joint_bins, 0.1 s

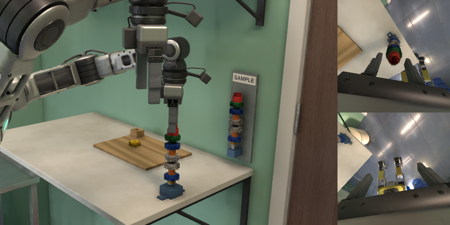R joints 152 25 -120 85 -37 99 -131, 382 -128 1226, 0 0 -100, 0 -100 0, 110. L joints 99 33 -80 75 94 -106 -156, 522 193 1050, 0 0 -100, -32 -95 0, 55. Torso joints 378. Base. Camera 225 -895 1402, 24 93 -27, 97 -25 3

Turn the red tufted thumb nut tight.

128 128 128 128 128 128 128 255 139 133 118 129 138 129 132 127 128 128 128 128
